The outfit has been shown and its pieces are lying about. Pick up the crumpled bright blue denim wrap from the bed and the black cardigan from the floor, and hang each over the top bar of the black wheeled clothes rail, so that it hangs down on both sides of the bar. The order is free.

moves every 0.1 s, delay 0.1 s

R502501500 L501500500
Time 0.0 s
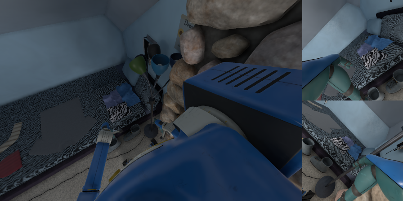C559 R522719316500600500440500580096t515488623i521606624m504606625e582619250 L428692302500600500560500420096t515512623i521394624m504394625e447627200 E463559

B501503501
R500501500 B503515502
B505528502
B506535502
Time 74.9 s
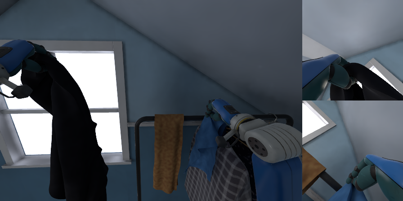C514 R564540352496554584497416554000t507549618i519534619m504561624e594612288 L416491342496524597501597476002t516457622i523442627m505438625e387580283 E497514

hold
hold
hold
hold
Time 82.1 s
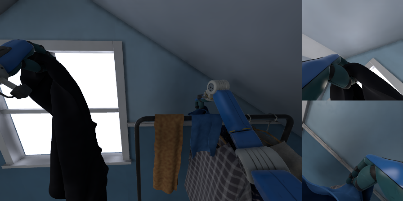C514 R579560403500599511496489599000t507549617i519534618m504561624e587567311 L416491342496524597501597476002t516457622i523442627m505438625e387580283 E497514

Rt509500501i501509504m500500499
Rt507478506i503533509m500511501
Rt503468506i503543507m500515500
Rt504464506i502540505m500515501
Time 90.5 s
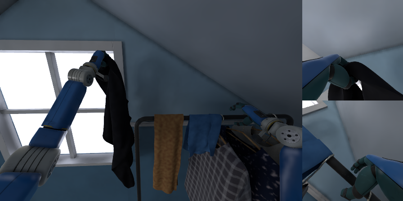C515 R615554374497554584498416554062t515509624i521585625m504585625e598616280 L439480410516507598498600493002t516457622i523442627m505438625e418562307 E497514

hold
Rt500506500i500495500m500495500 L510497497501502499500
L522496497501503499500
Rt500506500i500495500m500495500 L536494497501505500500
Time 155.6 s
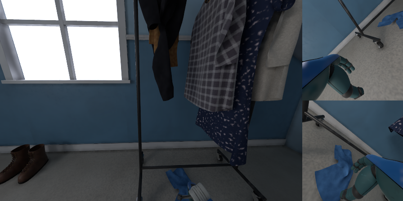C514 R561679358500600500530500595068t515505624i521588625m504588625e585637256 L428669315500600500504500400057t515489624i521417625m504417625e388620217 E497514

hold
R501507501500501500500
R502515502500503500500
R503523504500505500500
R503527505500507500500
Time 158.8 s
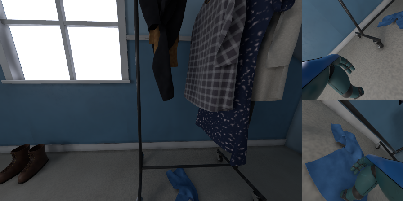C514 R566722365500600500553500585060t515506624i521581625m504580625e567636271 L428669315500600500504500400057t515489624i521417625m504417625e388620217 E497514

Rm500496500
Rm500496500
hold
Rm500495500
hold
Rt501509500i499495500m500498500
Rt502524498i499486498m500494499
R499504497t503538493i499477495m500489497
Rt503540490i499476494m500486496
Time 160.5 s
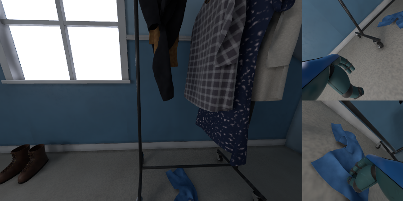C514 R565722365500600500553500585000t517542620i521556623m504553622e567636271 L428669315500600500504500400057t515489624i521417625m504417625e388620217 E497514

Rt502524489i500480491
Ri502479491m501492497
Rt503524488m501492497
Rt502525487i499478490m500491496
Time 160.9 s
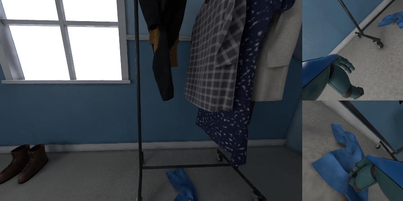C514 R565722365500600500553500585000t517542621i520555624m505551623e567636271 L428669315500600500504500400057t515489624i521417625m504417625e388620217 E497514

Rm500491496
Rt503526487i499478490
Ri499477489m501492496
hold
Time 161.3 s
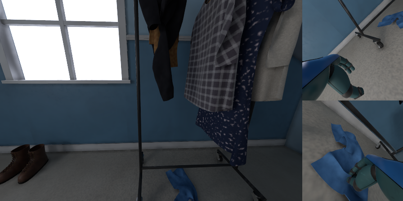C514 R566722365500600500553500585000t518542621i521554624m505550623e567636271 L428669315500600500504500400057t515489624i521417625m504417625e388620217 E497514

Rt502528486m500491496
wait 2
Ri498476489m500490495
hold
Rt502529485
Ri497475487
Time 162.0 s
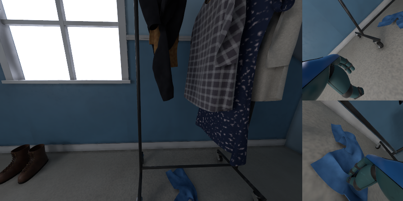C514 R565722365500600500553500585000t517542622i522554625m503546623e567636271 L428669315500600500504500400057t515489624i521417625m504417625e388620217 E497514

R501503497t503530484m502492496
R501498497
R501492497
R500482498
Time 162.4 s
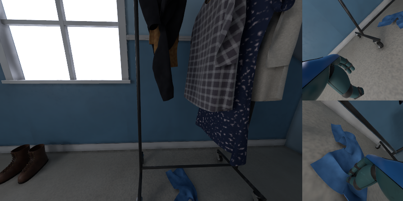C514 R566722365500600500553500585000t518542622i522554625m507548624e567636270 L428669315500600500504500400057t515489624i521417625m504417625e388620217 E497514

R500473500e511503490
R500467500501500500500e513503488
R500463499502499499500
R499458497503497498500
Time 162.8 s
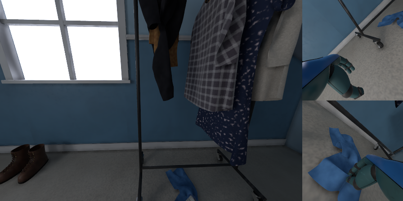C514 R565711364500600500553500585000t519542622i523554625m507548624e572638264 L428669315500600500504500400057t515489624i521417625m504417625e388620217 E497514

R499454495505496497500
R498450493508495497500
R498446492509494496500
R497444492510493495500e518500479
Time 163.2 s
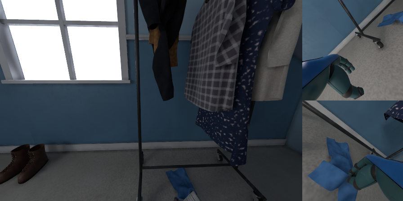C514 R565695363503600507549492587000t519541622i523554625m507548624e576639258 L428669315500600500504500400057t515489624i521417625m504417625e388620217 E497514

R497442492511492495500e520498482
R498443491511492495500
R498443491511492495500i496475488
R498443492511492495500
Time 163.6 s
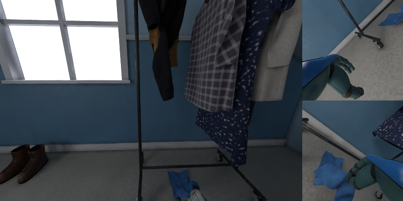C514 R564670359509597524537474589000t519541622i523554625m507548624e585639248 L428669315500600500504500400057t515489624i521417625m504417625e388620217 E497514

R499442492512492496500
R500443493511493496500i496476487e519493494
R500443494511493497500t501532483e519492498
R499442495511493497500e519491501
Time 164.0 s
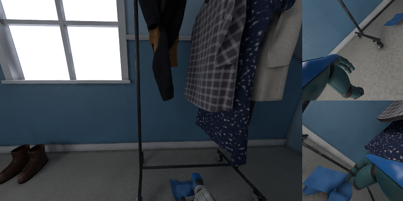C514 R564647357512591540526458587000t519541623i522553626m507547624e592636246 L428669315500600500504500400057t515489624i521417625m504417625e388620217 E497514

R500442495511493498500i496476487e517491502
R500441496511493498500m498491494e517490505
R501442496511493498500e517489507
R501443496511493498500i496475487m499490494e517488508
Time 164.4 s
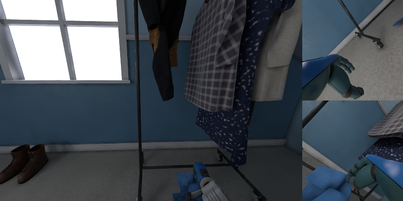C514 R564627356510585552517447583000t519541623i522553626m506547624e597634246 L428669315500600500504500400057t515489624i521417625m504417625e388620217 E497514

R501443496511493498500e517487510
R501442496511494499500e516486513
R501442496510494499500t502532483i497474487e515485516
R501442496509495499500e514483519
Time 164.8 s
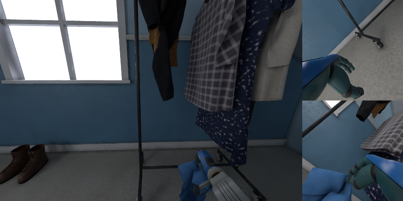C514 R564604355507576565509434575000t519541623i522553626m504543622e604628250 L428669315500600500504500400057t515489624i521417625m504417625e388620217 E497514

R501442496509495499500t502533483e513481522
R500442497508496499500t502533482i497473486m501493496e512479526
R500442497507497500500e510477529
R501442496506497500500
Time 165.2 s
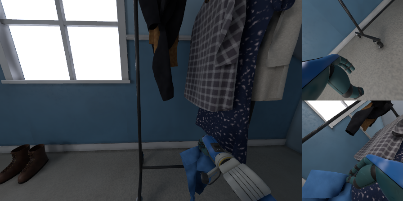C514 R564581354503567574503426567000t518542623i521553626m504544622e609621259 L428669315500600500504500400057t515489624i521417625m504417625e388620217 E497514

R501442496506497500500
R501443496506497500500
R500444497506497500500
R500447496506497500500 L500499499
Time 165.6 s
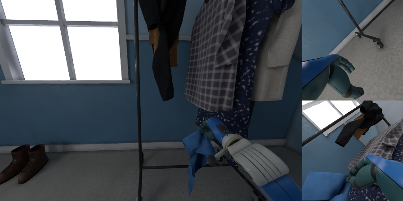C514 R564556353499560580500420560000t519541623i522553626m505544623e613608274 L428669315500600500504500400057t515489624i521417625m504417625e388620217 E497514

R501452497505498500500
R501462497504498500500
R501471498503499500500
R500483499
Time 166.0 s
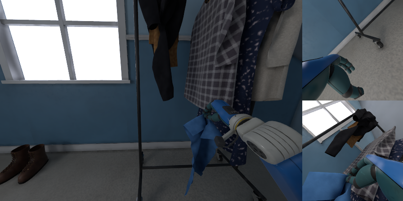C514 R564540352497556583498417556000t519541623i522553626m505544623e613600281 L428670314500600500504500400057t515489624i521417625m504417625e388620217 E497514

R500492499
R500498499501500500500
hold
hold
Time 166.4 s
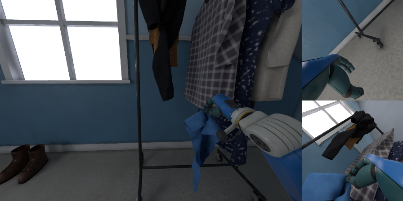C514 R564536352497555584498416555000t519541623i522553626m505544623e613597283 L428669314500600500504500400057t515489624i521417625m504417625e388620217 E497514

hold
hold
hold
hold
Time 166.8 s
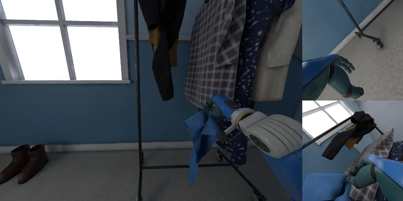C514 R564536352497554584498416554000t519541623i522553626m505544623e613597283 L428669314500600500504500400057t515489624i521417625m504417625e388620217 E497514

hold
R500497499 L500498500
R500495499 L500496500
R500492499e501492499 L500492500e500494501
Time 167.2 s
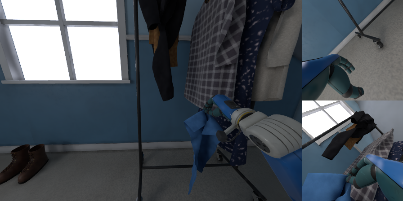C514 R564536352497554584498416554000t519541623i522553626m505544623e613597283 L428669314500600500504500400057t515489624i521417625m504417625e388620217 E497514

R500489499e501489498 L500488500e500489501
R500485499e501485498 L500485500e501485500
R500482499e500483499 L500483500e501483500
R500478499e500480500 L500479500e500480500
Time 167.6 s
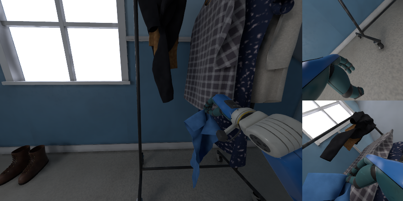C514 R564536352497554584498416554000t519541623i522553626m505544623e614596283 L428669315500600500504500400057t515489624i521417625m504417625e388619217 E497514

R500475499e500477501 L500475499e499478501
R500472499e500474503 L500472499e498477501
R500472499e500474503 L500472500e499477501
R500473499e499475502 L500473500e500477501
